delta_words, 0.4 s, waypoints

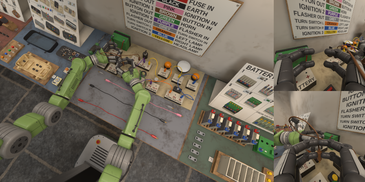R -92 664 426, -46 4 89, 89 0 46, 0, tips 19 -7 131, 18 4 131, -18 11 130, -18 -11 130. L -114 679 518, 87 6 49, 49 0 -87, 23, tips 19 19 131, 18 -19 131, -18 -19 131, -18 19 131. Base. Camera 790, -1 94 34, 100 1 0

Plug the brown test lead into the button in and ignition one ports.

R left 1 down 29 near 2 tipaway 0t499518486i500475479m500477484r500524483 L left 9 away 3 tipleft 1t500500500i500500500m500499500r500501499 B500501500
